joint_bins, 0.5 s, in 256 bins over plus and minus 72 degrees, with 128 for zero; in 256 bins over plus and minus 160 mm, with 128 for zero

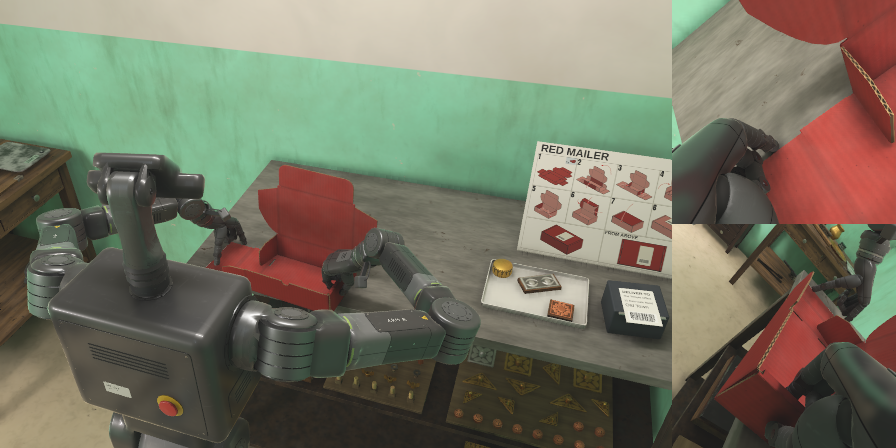R joints 63 48 -72 93 101 -54 -59, 480 -141 884, 14 8 -99, 3 100 9, 0, tips 16 35 124, 16 55 124, 7 45 62, -10 43 56, -22 42 51. L joints 68 43 -79 83 65 -53 34, 567 202 857, -14 -11 -98, -97 21 12, 73, tips 15 13 123, 15 -107 123, 6 -43 74, -10 -40 66, -21 -39 60. Torso joints 317. Base. Camera -594 -537 1944, 75 28 -60, 33 -95 -3

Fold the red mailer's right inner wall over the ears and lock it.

128 128 128 128 128 128 128 0 128 128 128 128 128 128 128 128 128 128 128 128 128 128 128 124 136 129 145 116 124 149 190 128 128 128 128 129 128 128 128 128 128 128 128 128 128 128 128 128 128 128
